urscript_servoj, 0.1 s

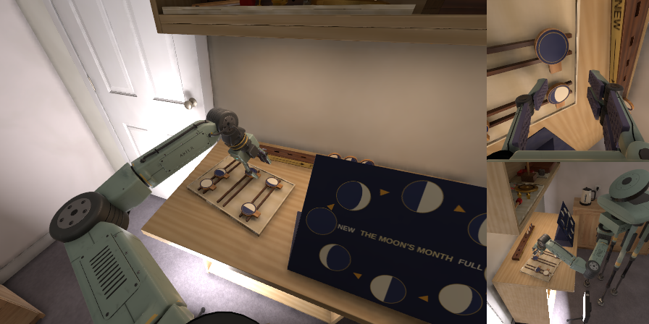R joints -40 88 75 105 -102 -74 84, 724 -217 71, 8 -52 -85, 51 -71 48, 58. Torso joints 601. Base. Camera 239 -23 513, 75 -21 -63, -26 -96 0
servoj([-0.7068, 1.5430, 1.3171, 1.8246, -1.7737, -1.2965, 1.4683])
rq_move(131)
set_torso([0.601])
set_base([0.000, 0.000, 0.0000])

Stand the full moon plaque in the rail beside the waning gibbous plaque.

servoj([-0.7821, 1.5306, 1.3024, 1.7208, -1.9233, -1.4175, 1.4399])
set_torso([0.599])
